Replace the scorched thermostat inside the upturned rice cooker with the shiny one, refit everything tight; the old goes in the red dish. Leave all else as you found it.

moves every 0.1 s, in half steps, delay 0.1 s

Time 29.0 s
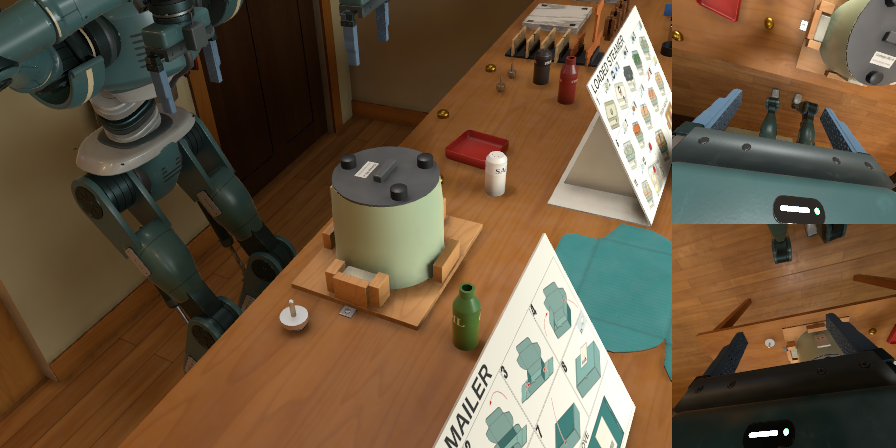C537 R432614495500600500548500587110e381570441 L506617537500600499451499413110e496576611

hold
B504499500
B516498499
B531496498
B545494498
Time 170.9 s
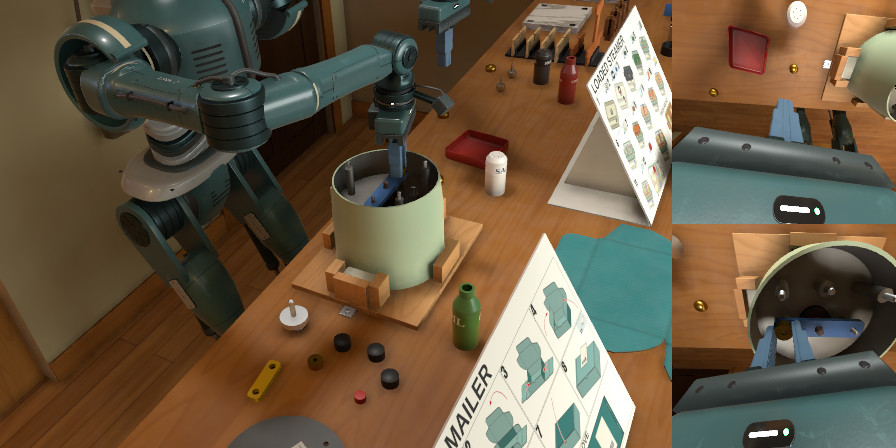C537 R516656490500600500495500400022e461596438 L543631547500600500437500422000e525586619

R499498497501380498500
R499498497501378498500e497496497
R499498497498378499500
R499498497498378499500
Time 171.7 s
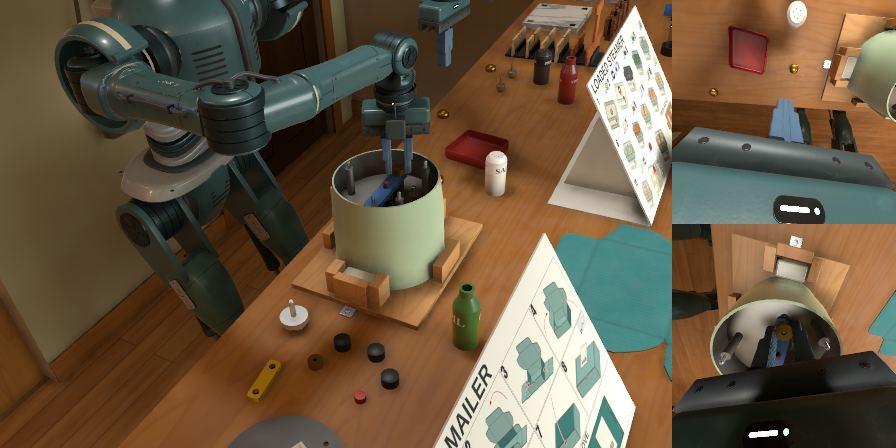C537 R515656490500600500599500514022e461597438 L543631547500600500437500422000e525587619

R501498498499380497500
R501498498501378498500
R501498498500380500500
R501498498501380498500
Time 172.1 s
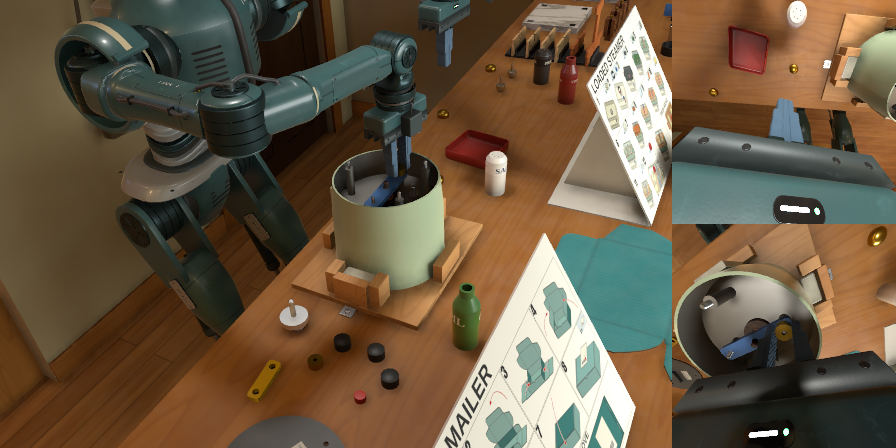C537 R515656490500600500553500585022e461597438 L543631547500600500437500422000e525587619

R501498498499378497500e500492500
R501498498499378497500
R500498500498388499500
R500498500500428500500
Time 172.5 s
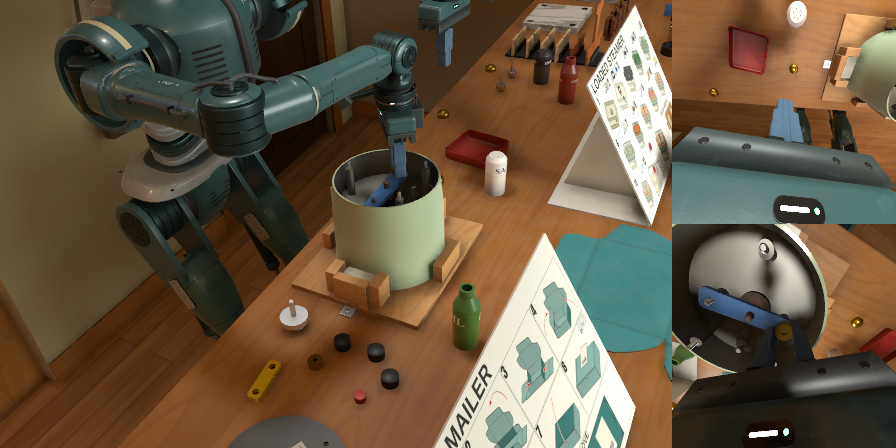C537 R515655490500600500468500595022e461597438 L543631547500600500437500422000e525586619

hold
hold
R500498500500500500500
R500498500500500500512
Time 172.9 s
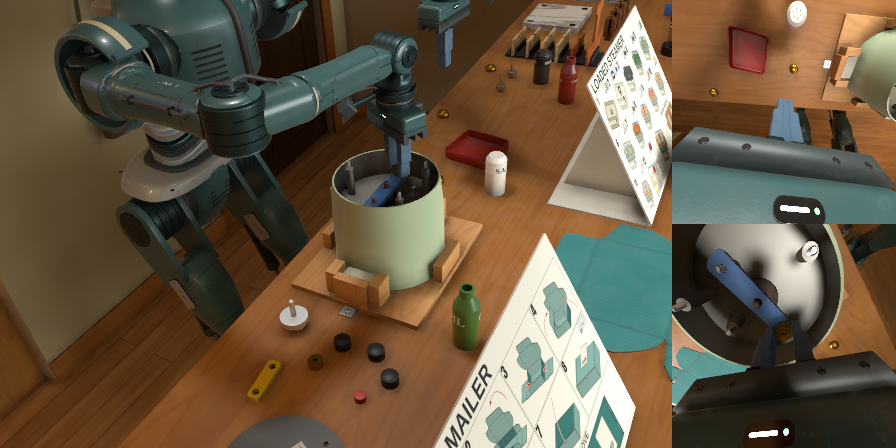C537 R516655490500600500448500586022e461597438 L543631547500600500437500422000e525586619

R500498500500504500500
R500498500500516500500
R500502500500556500500
R500502500500596500500
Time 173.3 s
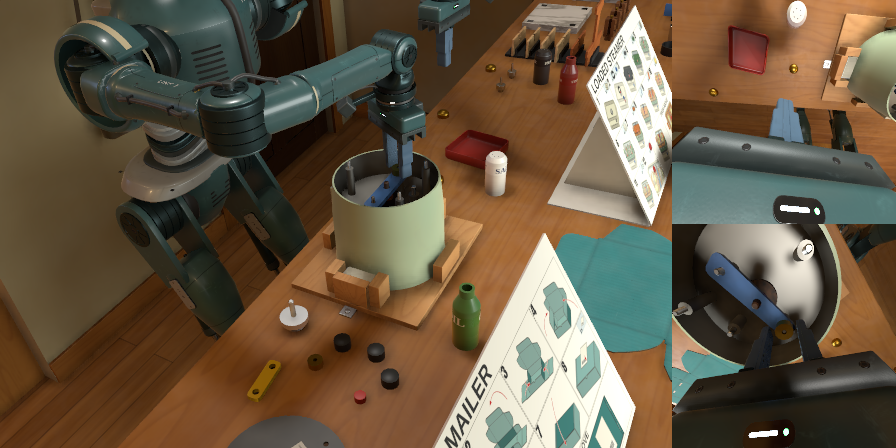C537 R516655490500600500465500594034e461597438 L543631547500600500437500422000e525586619

R498500499500616500500
R500500500500622500500
R500500500502624501500
R500500500502624501500
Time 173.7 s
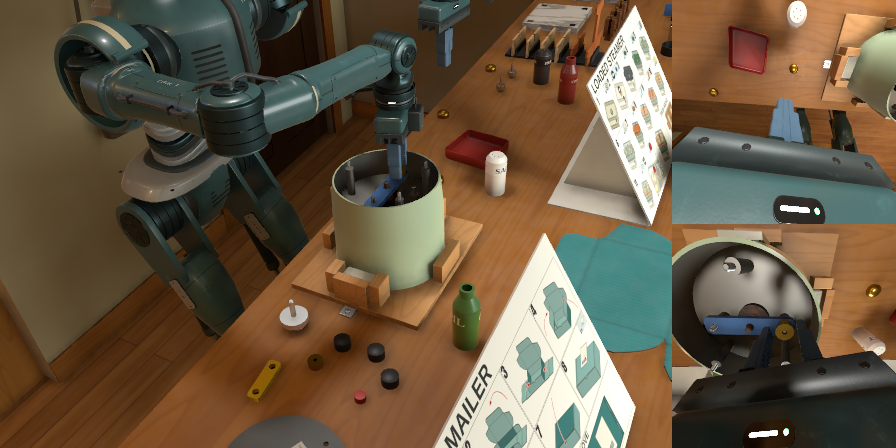C537 R516655490501600500548500588034e461597438 L543631547500600500437500422000e525586619

R500500500502624501500
R500500500499622502500
R500500500499622502500
R500500500500624500500
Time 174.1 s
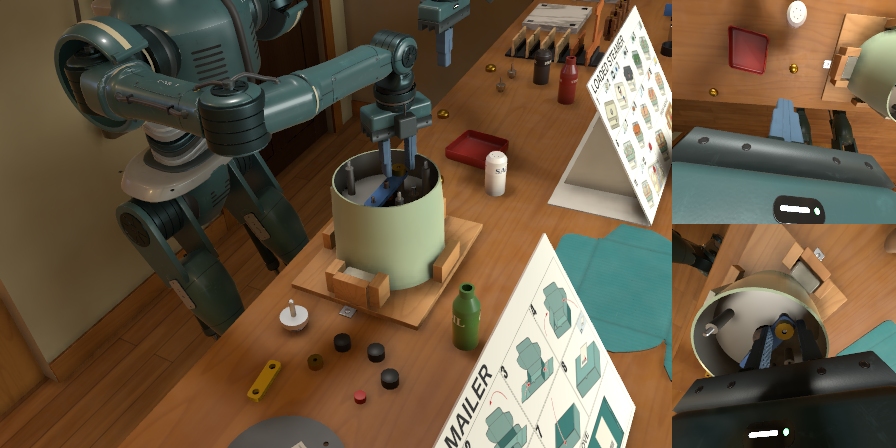C537 R516655490500600500598500518034e461596438 L543631547500600500437500422000e525586619

R500500500500622500500
R500500500500624500500e500494500
R500500500500624500500
R500500500500622500500
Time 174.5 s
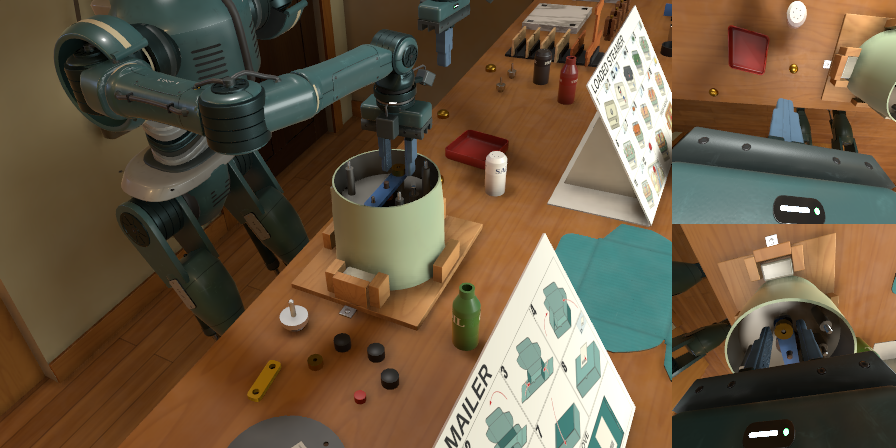C537 R516655490500600500575500434034e461595438 L543631547500600500437500422000e525586619

R500502500502622501500
R500500500500622500500
R500500500500622500500e498488499
R500500500500624500500
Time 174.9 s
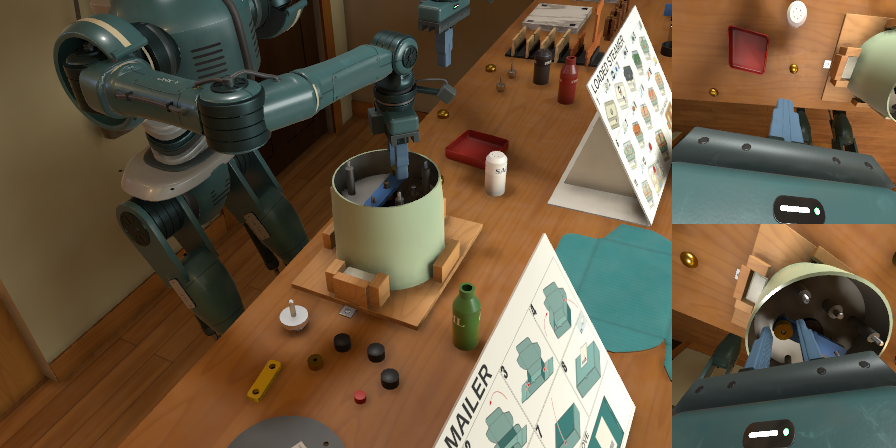C537 R516655490500600500496500400034e461595438 L543631547500600500437500422000e525586619

R500498500500622500500
R500498500500624500500
R500500500500624500500
R500500500502616501500
